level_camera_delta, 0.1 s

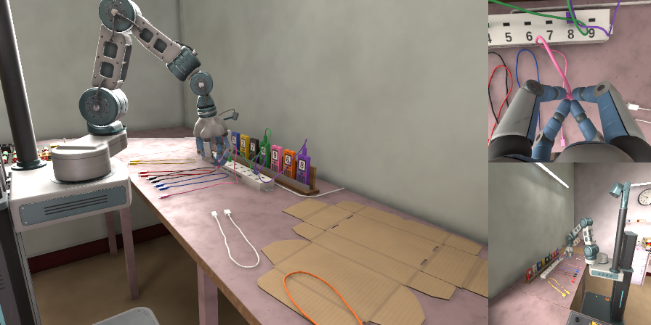R -89 316 1024, 15 99 8, -24 12 -96, 11, tips 0 -21 155, 18 0 155, 0 10 152, -7 0 151. Base. Camera 416, 0 30 95, 100 -1 0

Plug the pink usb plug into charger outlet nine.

R533506500510498483489t500527483i461499470m500468473r531500473
